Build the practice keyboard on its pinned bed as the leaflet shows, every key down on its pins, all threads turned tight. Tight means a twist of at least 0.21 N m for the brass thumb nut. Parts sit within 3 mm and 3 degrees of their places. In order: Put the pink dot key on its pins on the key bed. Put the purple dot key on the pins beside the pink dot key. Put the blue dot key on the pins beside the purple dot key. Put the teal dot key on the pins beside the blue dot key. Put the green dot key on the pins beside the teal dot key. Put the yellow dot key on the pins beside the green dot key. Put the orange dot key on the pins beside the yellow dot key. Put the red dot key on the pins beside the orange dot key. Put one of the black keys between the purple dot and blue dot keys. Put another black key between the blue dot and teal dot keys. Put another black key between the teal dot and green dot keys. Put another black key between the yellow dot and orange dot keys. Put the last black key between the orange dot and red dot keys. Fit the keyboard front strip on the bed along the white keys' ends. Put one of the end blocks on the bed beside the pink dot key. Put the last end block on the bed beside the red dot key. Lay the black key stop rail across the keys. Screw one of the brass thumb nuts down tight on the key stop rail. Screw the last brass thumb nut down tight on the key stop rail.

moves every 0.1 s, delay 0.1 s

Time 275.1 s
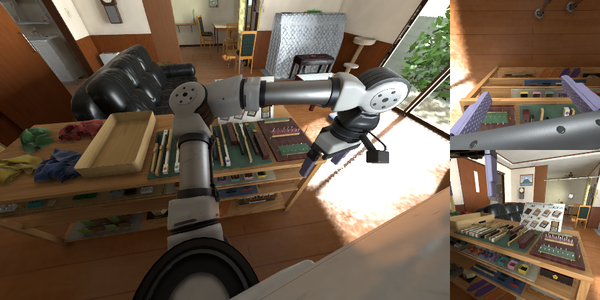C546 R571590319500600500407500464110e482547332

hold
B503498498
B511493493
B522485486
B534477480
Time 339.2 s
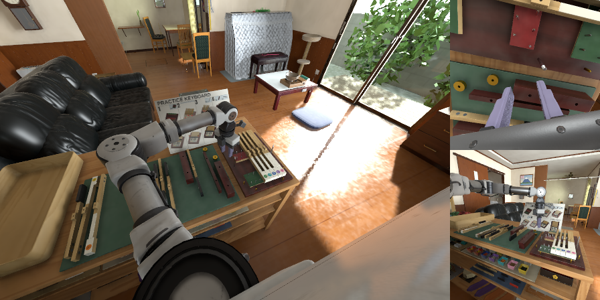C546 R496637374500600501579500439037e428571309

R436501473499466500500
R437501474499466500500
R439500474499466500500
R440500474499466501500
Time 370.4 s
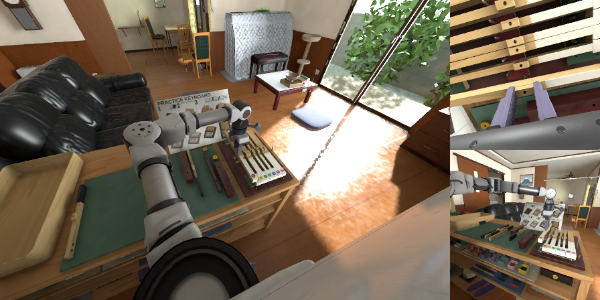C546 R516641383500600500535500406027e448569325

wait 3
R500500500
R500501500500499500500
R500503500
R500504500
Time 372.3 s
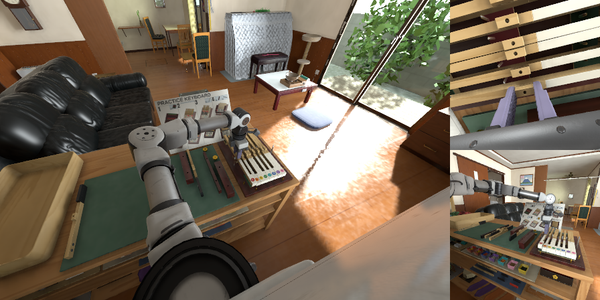C546 R516649383500600500536500407027e448573325

R500505500
R500505500
R500504500
R500502500
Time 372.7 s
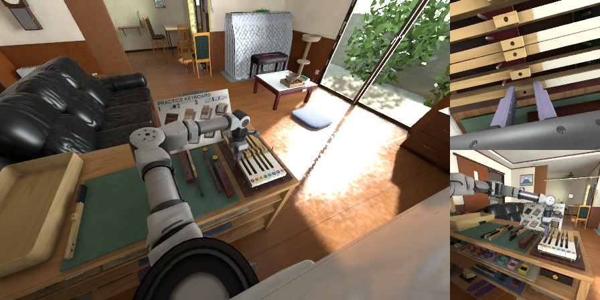C546 R516651383500600500536500407027e448574325

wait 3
R500501500500499500510
R500501500500499500507
hold
hold
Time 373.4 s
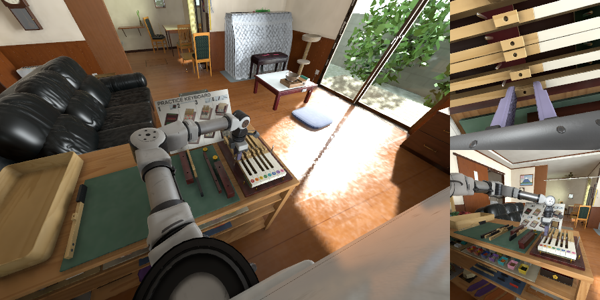C546 R516651383500600500536500407030e448574326

hold
hold
hold
hold
R500488500
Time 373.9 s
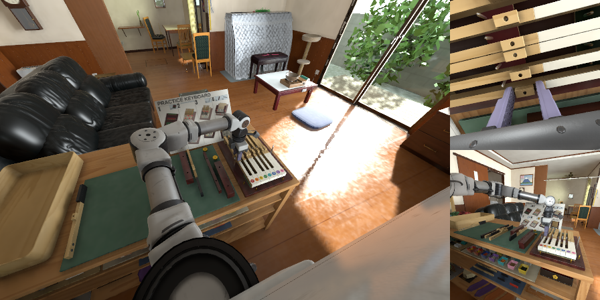C546 R516651383500600500537500407034e448574326

R500477500
R499468500
R497468499500501500485
R489475496500504500500
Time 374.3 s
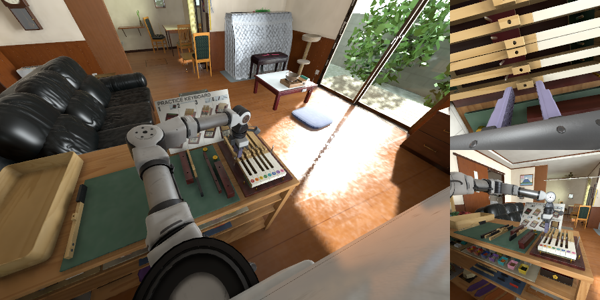C546 R516640383500600501536501407034e447569324

R477485492500509500500
R460493487499516500500
R446497482499522500500
R436500479500528500500
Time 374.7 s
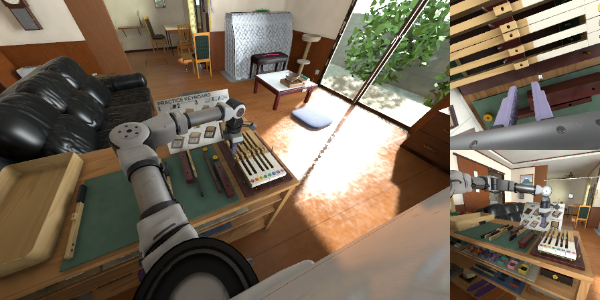C546 R505636380500600500521500402019e436566316

R434501478500531500500
R434500478500534501500
R436500478499535501500
R437500479499535501500
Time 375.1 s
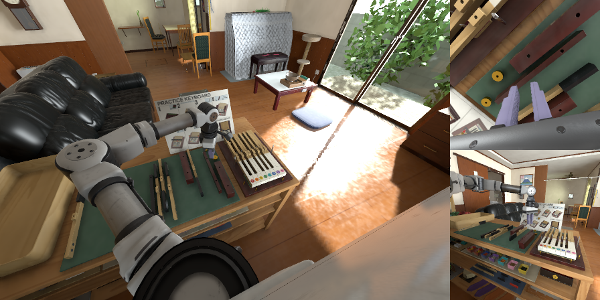C546 R475636370500600501471501404019e420566298

R438501479499535500500
R437501479500535500500
R435503478500535500500
R435505479500533501500
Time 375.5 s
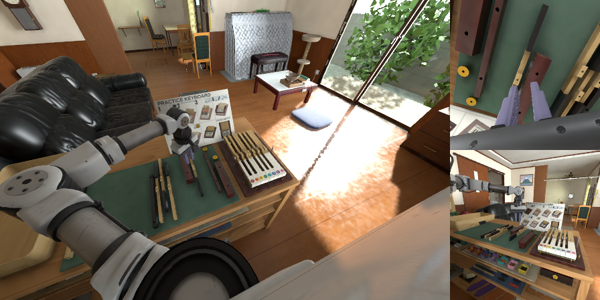C546 R453636362500600500434501425019e410568279

R437509479499530501500
R446514482499525501500
R457518486500519500500
R474519492500513500500
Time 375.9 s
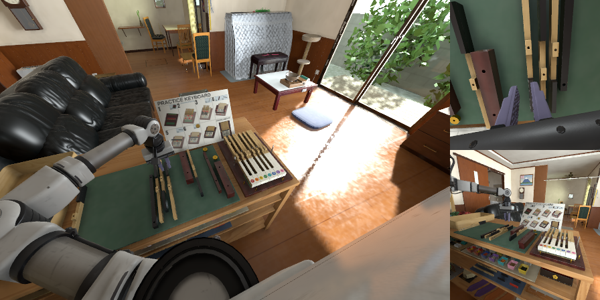C546 R429640354500600500410500456019e406571266

R487517496500507501500
R496511499500503501500
hold
hold
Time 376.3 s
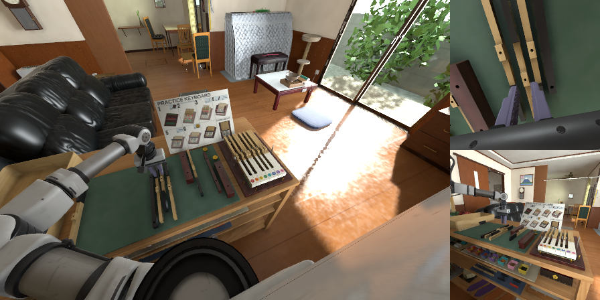C546 R423646353500600500407500464019e405574264

hold
R500508500
R500516500500499500500
R500522500
R500522501
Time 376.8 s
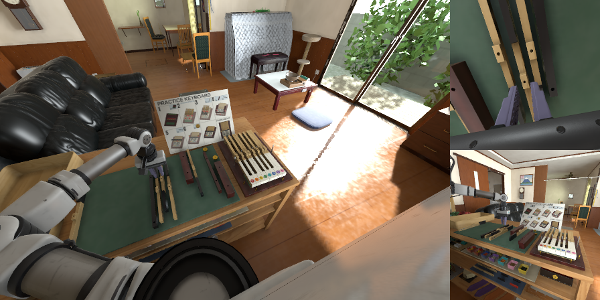C546 R424651353500600500407500464019e405576265

R499519500
R500514500500499499500
R499507500
R500503500500500500500
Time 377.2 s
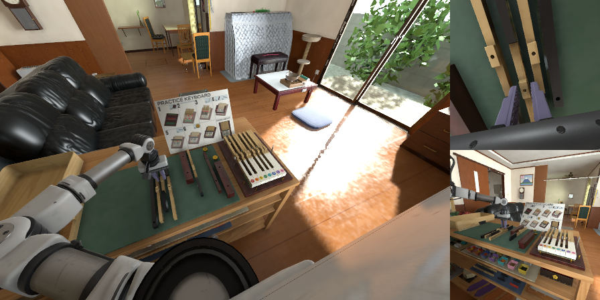C546 R423657353500600500407500463019e405579265

hold
hold
hold
R500499500500500500480
hold
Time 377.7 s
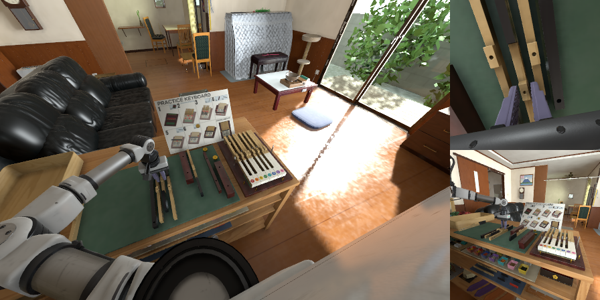C546 R423658353500600500407500463019e405579266

hold
hold
hold
hold
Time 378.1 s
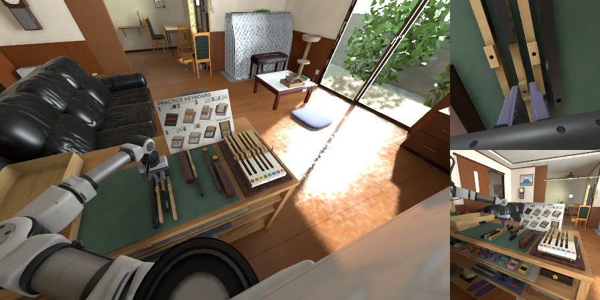C546 R423657353500600500407500463011e405579266

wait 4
R500489500
R500477500
R502465500
R506460502
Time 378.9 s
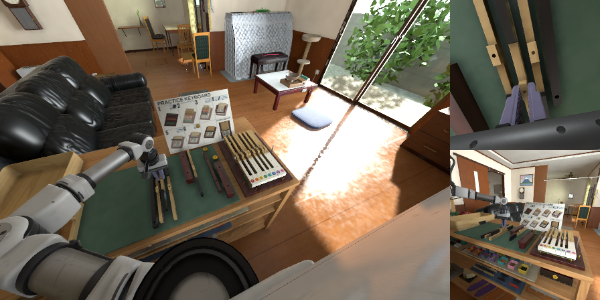C546 R423651353500600500407500463011e405575265

R516462506
R528468512
R543475518
R556481523
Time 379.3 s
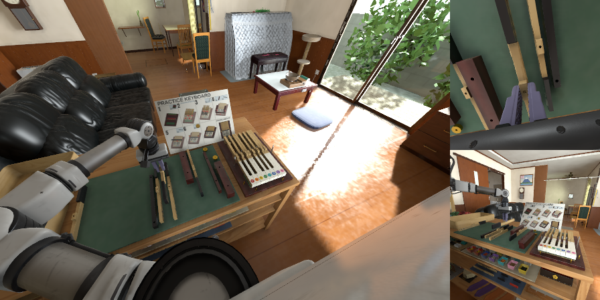C546 R434636357500600500407500463011e407568271

R563488526500501500500
R565493527
R565496528
R565498528
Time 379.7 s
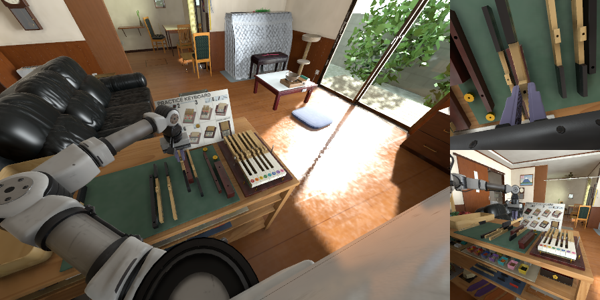C546 R457632366500600500407500464011e415566289

R565500527
R565500527
R565500527500501500500
R566500528
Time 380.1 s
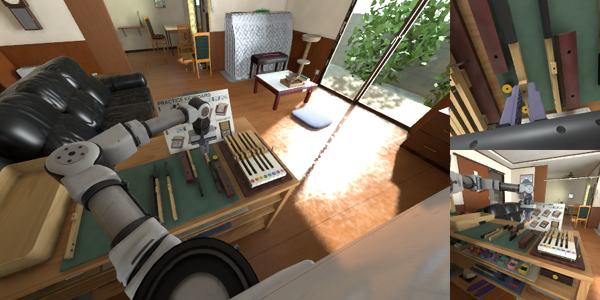C546 R483632377500600499407500464011e429566309

R566500528
R565500527
R565500527501501499500
R565502527
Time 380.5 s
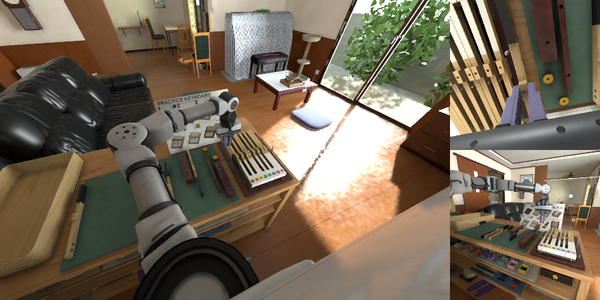C546 R513632390500600499406499465011e450567326

R564504527
R562507526
R553511523
R542515518
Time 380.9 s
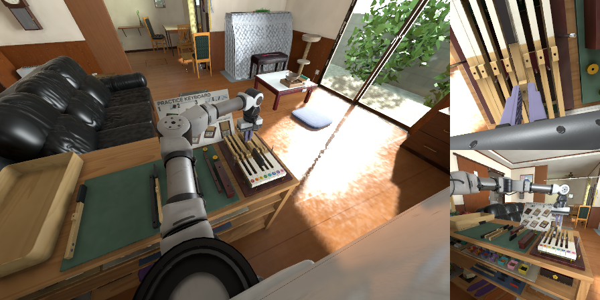C546 R536634399500600499406499465011e474571336

R526517512
R513516507
R503511503
hold
